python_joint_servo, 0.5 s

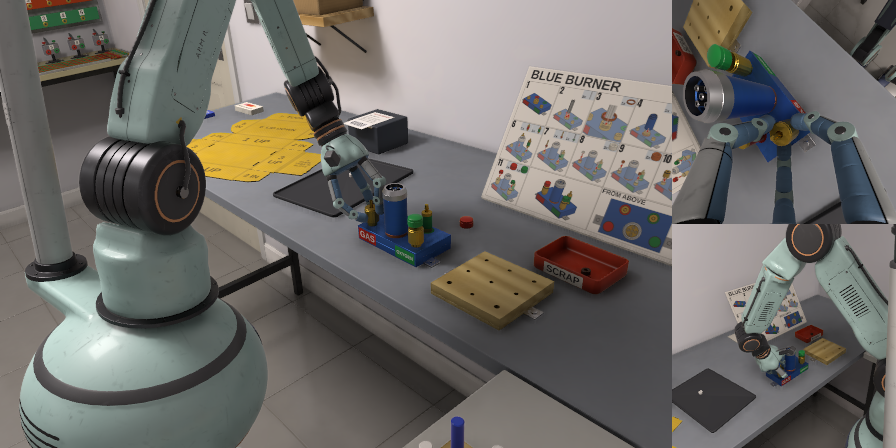R joints -13 25 121 -47 48 -43, 380 -44 917, -3 -54 -84, -8 84 -54, 24, tips 0 -20 147, 18 7 146, -17 10 146. Torso joints 276. Base. Camera -367 -664 1404, 64 61 -46, 65 -75 -9
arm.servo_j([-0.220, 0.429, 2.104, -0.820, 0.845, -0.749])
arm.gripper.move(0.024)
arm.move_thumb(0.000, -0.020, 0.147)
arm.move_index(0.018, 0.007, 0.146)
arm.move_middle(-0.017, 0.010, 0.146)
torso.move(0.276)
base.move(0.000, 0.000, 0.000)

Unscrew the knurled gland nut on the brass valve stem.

arm.servo_j([-0.220, 0.430, 2.102, -0.819, 0.849, -1.860])
arm.gripper.move(0.010)
arm.move_thumb(0.000, -0.012, 0.144)
arm.move_index(0.010, 0.004, 0.143)
arm.move_middle(-0.011, 0.007, 0.144)
